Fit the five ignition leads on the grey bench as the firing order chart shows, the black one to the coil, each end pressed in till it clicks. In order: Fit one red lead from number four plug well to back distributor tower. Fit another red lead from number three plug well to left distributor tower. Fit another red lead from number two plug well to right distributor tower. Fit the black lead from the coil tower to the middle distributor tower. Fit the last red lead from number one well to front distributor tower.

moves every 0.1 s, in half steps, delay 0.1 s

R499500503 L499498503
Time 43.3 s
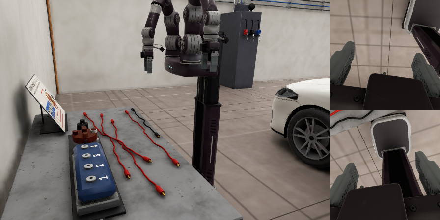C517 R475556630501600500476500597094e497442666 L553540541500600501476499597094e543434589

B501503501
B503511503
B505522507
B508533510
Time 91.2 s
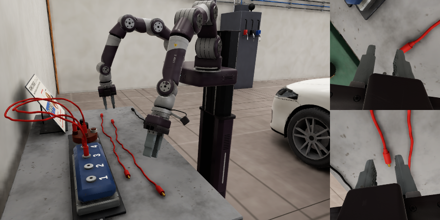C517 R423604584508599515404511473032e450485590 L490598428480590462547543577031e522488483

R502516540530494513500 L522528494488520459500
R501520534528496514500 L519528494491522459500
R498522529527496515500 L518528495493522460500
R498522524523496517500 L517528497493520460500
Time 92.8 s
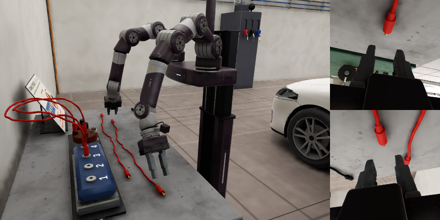C517 R423616597482581556405500469032e454503579 L499615425527582449588500547031e506507481

R501544502497500499500 L498544505
R501540502 L498540505
R501534502 L500532504500500500500
R501524502 L502522503
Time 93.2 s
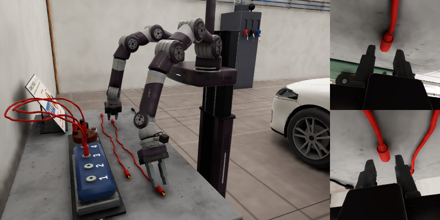C517 R423625598483582555405500470032e453511580 L499624425527582450588500547031e505516481

R501514502 L501514502
R501506502
hold
hold
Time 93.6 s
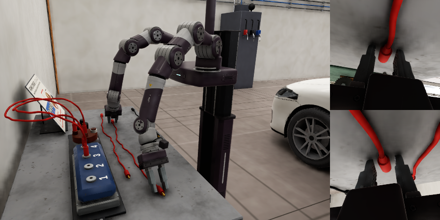C517 R423629597483582555405500470032e453515580 L499628426527582450588500547031e505520480

R502498503500500500468 L501498502500500500468
hold
hold
hold
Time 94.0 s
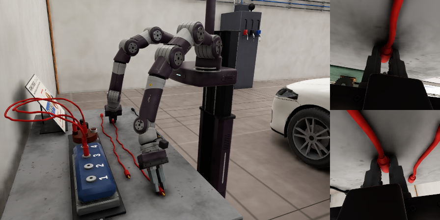C517 R423629598483582555405500470016e453515580 L499628425527582450588500547016e505520480

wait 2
R500490500496502500500 L500486504498500505500
R501476497494504501500 L498474505495496512500
R503458494488506502500 L495456507495492519500
R504442491480508502500 L492438509495490528500
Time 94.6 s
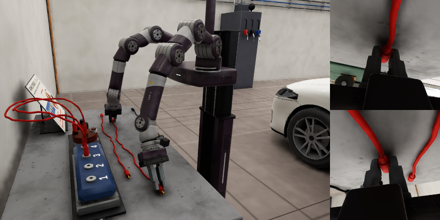C517 R423626597483583553404499471016e453512580 L498626426524582449588505548016e506517481

R502428487476512502500 L490424510496484537500
R502418483472516504500 L491416512498480540500
R502416478469520506500 L488416511500476541500
R500418479467522507500 L485420511504472539500
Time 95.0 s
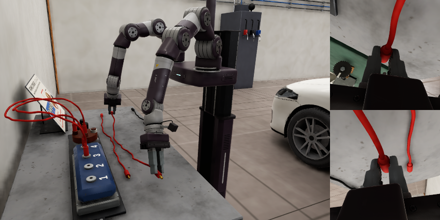C517 R423612593484591539402491480016e454493584 L496610428508585447577528557016e513501486

R497422479468524509500 L483426510507472537500
R494424478467526512500 L482432508509472536500
R493428476468528513500 L479436507509470536500
R493432476470528512500 L479440507512468537500
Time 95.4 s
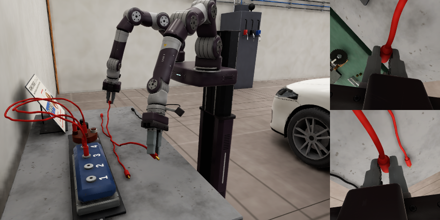C517 R422594588482597519402481501016e459474591 L491594429494587450552545572016e519487490

R493434476470528512500e523444521 L478442506513468536500e507470501
R492438477469530515500e528450521 L477444504511470535500
R491442475472530516500 L477448504511470535500
R491444475472528516500 L477450504511468535500e502458495
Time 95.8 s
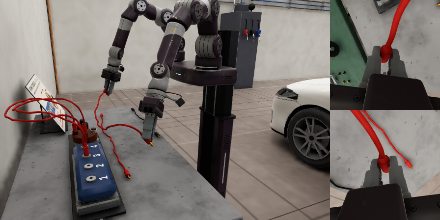C517 R420580582473596502408474528016e466462597 L486582430482587454520549585016e522477493

R491448473471528514500 L473454501511468535500
R491454468473528513500 L469460502511470535500
R490464458470524512500 L465468499511470535500
R490474446466520510500 L460476498513472534500
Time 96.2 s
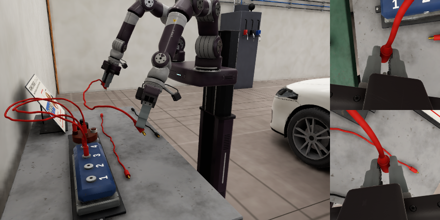C517 R417568575462592489420473553016e475457601 L480572430470584455486543589016e523470494

R491488427465510506500 L450484496514480533500
R493502410464498502500 L440492495518490531500
R494518396463486500500 L433500492518504529500
R493528387463478503500 L430510494518518529500
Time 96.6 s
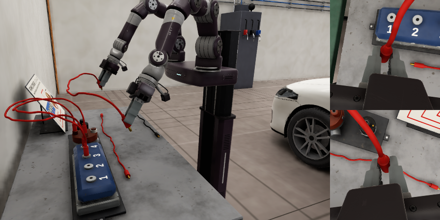C517 R415566559456585470426485565016e477461599 L469569429457580459462526589016e519469489

R492540388466476505500 L430524498517528530500
R490550393467476507500 L435540502512534530500
R485564400469478511500 L437560506510536529500
R480572408471482514500 L440576508507536528500
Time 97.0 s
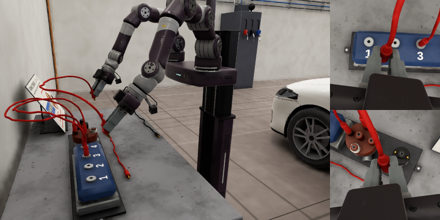C517 R413575534461573444416498555016e468474589 L453575428435573478475507597016e514477477

R478572421475486512500 L448580509503534526500
R481564435481490511500 L457574509501528522500
R489546456486494508500 L473554509500520516500
R496528477490496506500 L487532510499512510500
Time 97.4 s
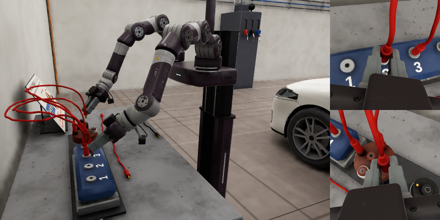C517 R408590515463559428411501546016e461498581 L440592429420560500499500600016e511504468

R501512493 L497512506
L501502506498502501500
hold
hold
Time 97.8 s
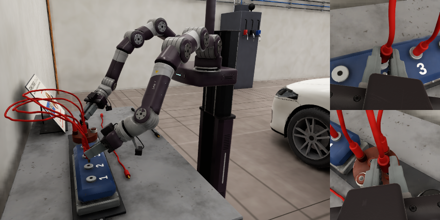C517 R408594511463554425410500544016e460504580 L438596430418556504505500600016e511512468

hold
hold
hold
hold
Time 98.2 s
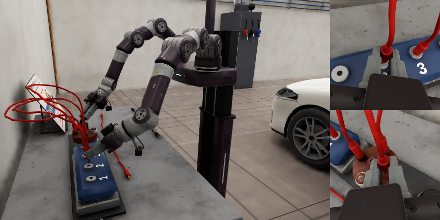C517 R408595511463554425410500544016e460505580 L438597430418557504505500600016e511513468

hold
hold
hold
R501500502 L499498503
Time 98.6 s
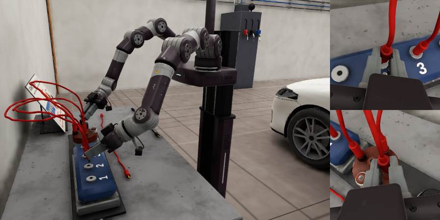C517 R408595511463554425410500544016e460505580 L438597430418557504505500600016e511513468

R498502501501500497500 L499502503501500502500
R498502501 L497506502
R499504503 L498506501499500503500
R501506502500500500500 L502506503
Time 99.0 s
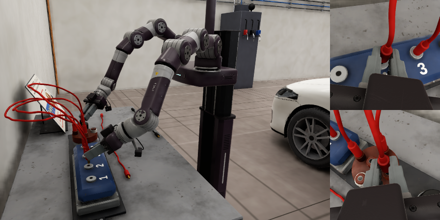C517 R407595511464555425410501544016e460505579 L438598430417556505505499600016e511514468

R501508502 L502506503
R502508503 L501506502
R502508503 L502508503
R501508502 L502510503
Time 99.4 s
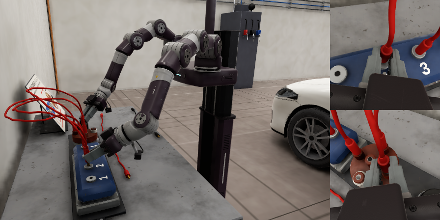C517 R407598511464556425410501544016e459507579 L437600429417555504505500600016e511517468

R501510502 L501510502
R501512502 L501512502
R501516502502500499500 L502516503
R501516502503500498500 L502514503500500496500
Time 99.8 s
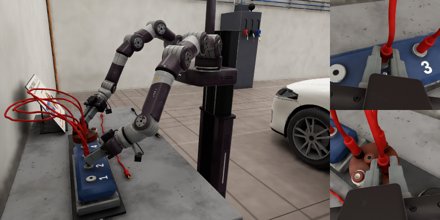C517 R408599511464555425410501544016e459509579 L438602430417555504505500600016e511520468

R502518503 L502516503
R503522505503500498500 L503520505
R503526505505500497500 L505524504502498495500
R503528505507500496500 L505528504501498493500
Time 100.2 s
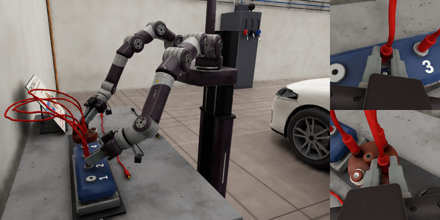C517 R408600511464555424410501544016e459511579 L438603430416555504505500600016e511522468

R498500501500500500500 L500500500500500500500
hold
hold
L500500500
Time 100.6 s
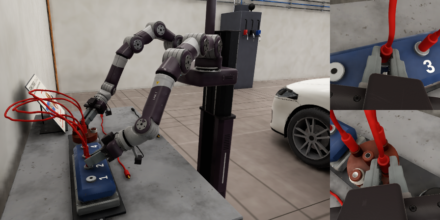C517 R408601511464555424410502543016e459511579 L438604430416555505505499600016e511522468

hold
hold
hold
hold
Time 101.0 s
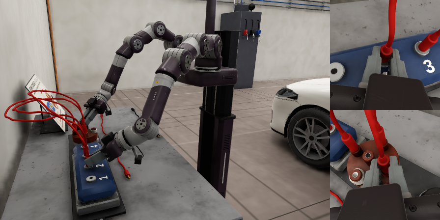C517 R408601511464555424410501543016e459511579 L438604430416555504505500600016e511522468

hold
hold
hold
hold
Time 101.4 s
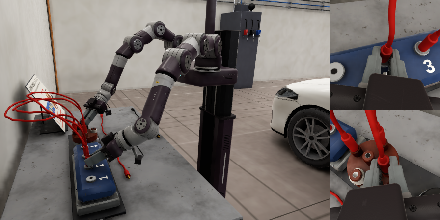C517 R408601511464555424410501543016e459511579 L438604430416555505505500600016e511522468

L500498500
R498498501500500500510 L500496500499500498510
R498498501500500500509 L500496500497500499509
hold
hold
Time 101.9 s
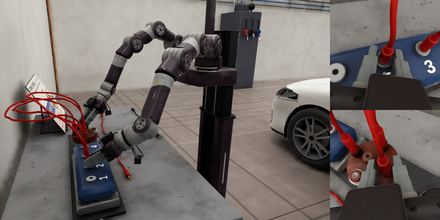C517 R407601511465555424410502543025e459511579 L437604429417555504505500600026e511521468

R505494504 L505494504500500500500
R509488511 L513488502
R512482521502498499500 L523480501501502497500
R520476544508494498500 L541474507499504494500
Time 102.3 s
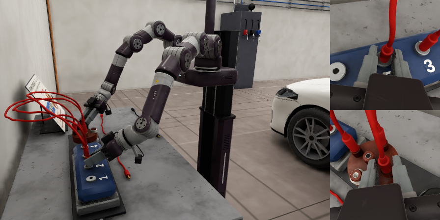C517 R408600512464555425410502543025e459509579 L438603429417555504505500600025e512520467

R531474567513492495500 L553472516499504489500
R543480593521490493500 L555474533498506485500
R550492612528490489500 L552482551497508483500
R551504623537490488500 L540490567498510480500
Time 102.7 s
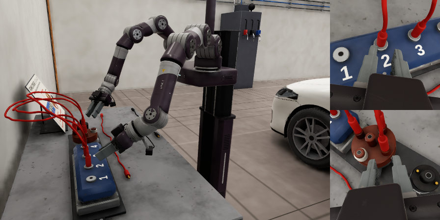C517 R414595525470564429408500539025e459496586 L449598432421561506508501600025e515507466

R552512629541490488503 L528498578497510479503
R549514631545490491500 L523502586496510477500
R547514632546490492500 L522502591496510477500
R545512633547490494500 L521502594494512478500
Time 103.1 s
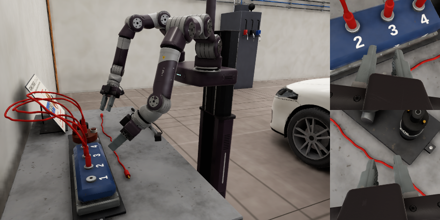C517 R425597553480584449405497532028e460483595 L456597448432573509515502599028e513493471

R545512636548488496500 L521502598493514476500
R543512637547486498500 L525502605492516474500
R540510636547486498503 L528502611490518474503
R536508633545484498500 L533504615489522472500
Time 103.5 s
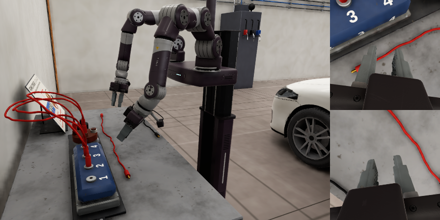C517 R433599582485597479403490520028e462476602 L460597469447584510524504597028e508483482

R531508632544482496500 L540506620489526472500
R528506627540482493500 L546506621486530471500
R524504620536484491500 L547508620486532471500
R522502612535484489500 L549510619484534472500
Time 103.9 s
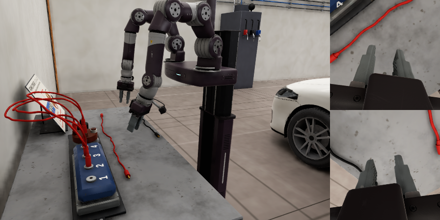C517 R440601610489599507401489504031e463475610 L469598494467594509543506590031e502476499

R520502604533484488500 L550510617482536473500
R517502596530484488500 L550510609481536474500
R515502591528484489500e475516528 L548512601479536475500
R512504583527486491500e479520523 L543514593477534476500
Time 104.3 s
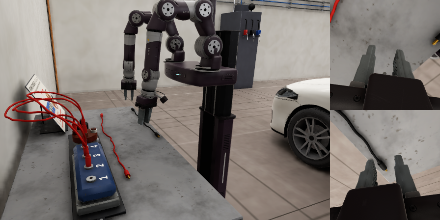C517 R444602633495596528401498490031e459477618 L479600519489599501566507575031e500475522

R509506573527486494500e491526521 L539516581476530477500
R507512565524484498500 L538520571473528476500
R508518560520482503500 L533522562470526476500
R504524553518480508500 L529528550467522475500
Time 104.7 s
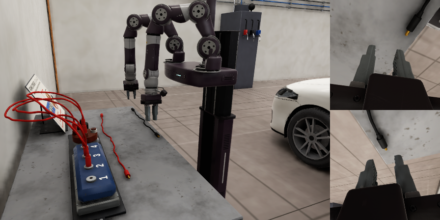C517 R446604650496590544403506479031e457482624 L487604536505598482583506555031e497478545

R502530545515480510500 L525532541466520476500
R500532532511480512500 L519534530469516478500
R500532521509482511500 L515530519474512483500
R500524509505486509500 L512522509481508488500
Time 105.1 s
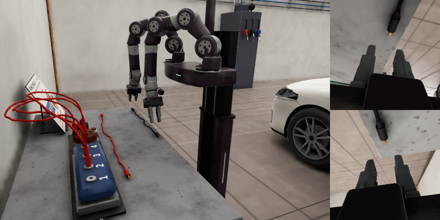C517 R446611660484584551406503465031e460492629 L492610546518588456591502541031e492491566

R501514502501492506500 L507514505489504493500
R500506500500496504500 L504508500
L502502499500502500500
hold
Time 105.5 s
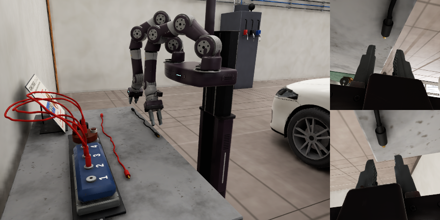C517 R446615661476582552409500459031e462497631 L493614547522581446593500537031e492499572

hold
hold
hold
R505498497 L502500496
L502500495
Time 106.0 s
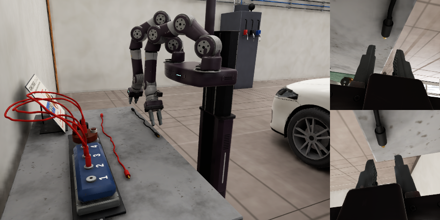C517 R446615661476582551409500458031e462497631 L493614547521582446593500536031e492499572

hold
L502498499
hold
L502500499
R502508499503502501500 L503510498
R502522499503504501500 L504522495501498502500
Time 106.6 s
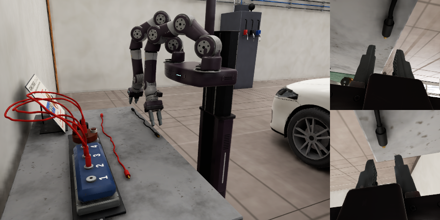C517 R446615661476582551409500458031e462497631 L493614546521582446593500536031e491499571

R499534498500506500500 L503532494
R499540498500506500500 L502540495
R502538499 L501540497
R503530498 L502532499
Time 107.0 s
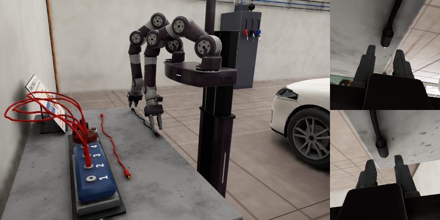C517 R446623661478582553407500462031e460505630 L493621545521582446593500537031e490506571

R503520498 L504522500
R502512499 L503514501
R502506499 L502506499
hold
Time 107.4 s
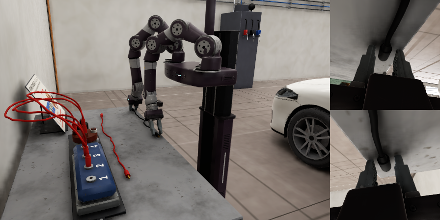C517 R446628661478582554407500462031e459511630 L494627545521582446593500537031e490511571

hold
R502498499500500500469 L502500499500500500469
hold
hold
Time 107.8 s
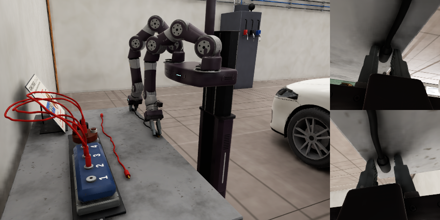C517 R446628661479582554407500462017e459511630 L493627545521582447593500537016e490511571

hold
hold
hold
R502488496496502500500 L501488502503498505500
R501474493491504500500 L499474503508494509500
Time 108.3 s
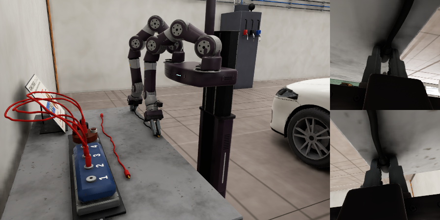C517 R446628661479582553407500462016e459511630 L493627546521582447593501538016e490511571

R498458488485506502500 L497458506513490515500
R496442481478510501500 L494444510516488521500
R493430476471514502500 L490432510521482525500
R489426472467516503500 L485426511526478526500
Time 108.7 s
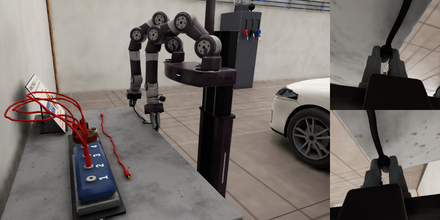C517 R445618658480588543405494469016e461499631 L492617548513590458589509545016e492499568

R484428468466518501500 L481430506530476524500
R478434464465522504500 L473438501532474523500
R471440461466524505500 L460444495531474522500
R468444460466526505500 L449450492531476519500
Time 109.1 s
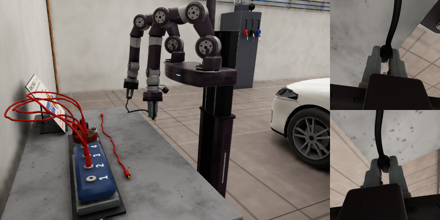C517 R440603651482596522402485486016e466481634 L486602549500598481576512564016e499479557

R464446461465528506500 L439454489531476519500
R458450459465530508500 L429456485531474522500
R455452457468530509500 L420458481532474523500
R453452453467532512500 L416458477530476524500
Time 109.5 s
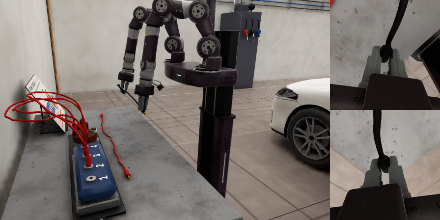C517 R431592642480598502403480513016e466470635 L471592547486599504560506580016e498469543

R451456450467534512500 L414460473526476526500
R450458448467534512500 L414462473525474527500
R449462442468532513500 L414464470520472528500
R446466434468532513500 L420470467516472528500
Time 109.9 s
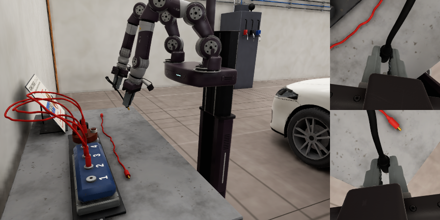C517 R420583631471595486412479542016e467464633 L452584541465592518543498591016e494465532

R447474419469526511500 L435478463511470528500
R450484404470520508500 L449482458508468526500
R459492387470510503500 L465488455505468520500
R469496375470500501500 L480496452502470515500
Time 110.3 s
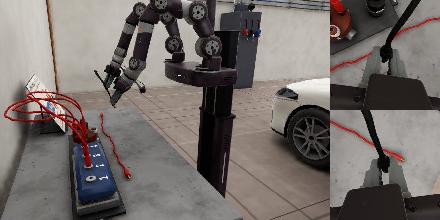C517 R409579612462588472422486561016e466465627 L438580533444582514521497598016e495467527

R477502370472492500500 L488500450500474512500
R482506367475488500500 L492500449500478512500
R484508366477488504500 L489502451500482512500
R485510368477490508500 L484506452498488513500
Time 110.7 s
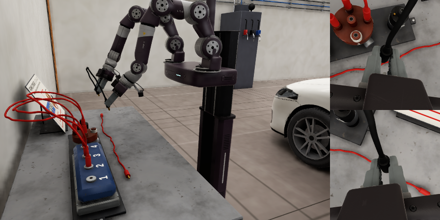C517 R404580583464581454419498559016e460471617 L434580521435576504503497600016e496470524

R486516370476492511500 L476512454497492515500
R484522371476496514500 L468516456497494520500
R485528375477498516500 L462522457498494522500
R488532385479500516500 L457528460498494522500
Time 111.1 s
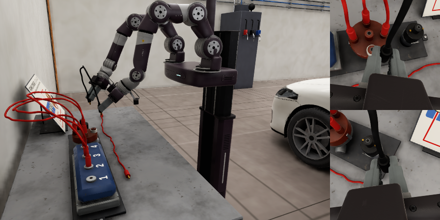C517 R400585555461570440416501555016e458482604 L427583511426567498497499600016e493477519

R492532405481500515500 L453528467496494518500
R496528429484500512500 L454524476497496515500
R499520457490500506500 L460518486499498510500
R502514478495500503500 L468514495
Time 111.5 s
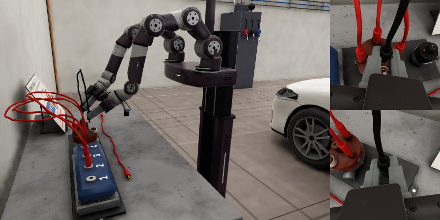C517 R398592536456558432416500555016e458498594 L416589503418557495493499600016e488490514

R502508492 L478508501499500503500
R503504498499500503500 L486502503
hold
hold
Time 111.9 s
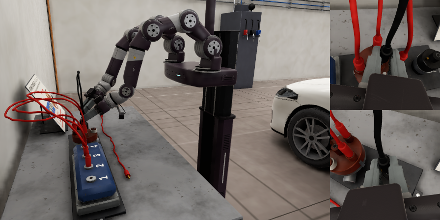C517 R398594534455556431416500555016e458502592 L411591503417555494493499600016e486495514

hold
L501500502
hold
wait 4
L503498501499500498500
